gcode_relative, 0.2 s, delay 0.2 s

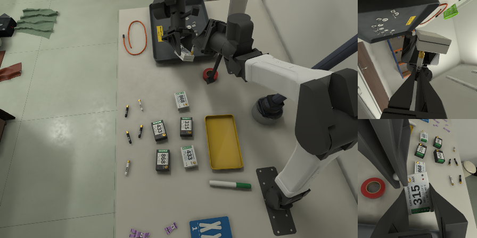R 279 -223 929, 9 82 -57, 87 22 45, 44. L 244 -226 970, 44 -86 -24, 83 29 48, 7. Camera 355 299 1477, -3 -42 -90, -99 12 -2

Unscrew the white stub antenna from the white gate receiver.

T1 G91 G1 X-2.7 Y-1.8 Z-3.9 A2.0 B3.3 C-6.8 S34.2
T2 G91 G1 X0.2 Y0.0 Z-2.1 A-2.9 B-2.5 C7.0 S0.0
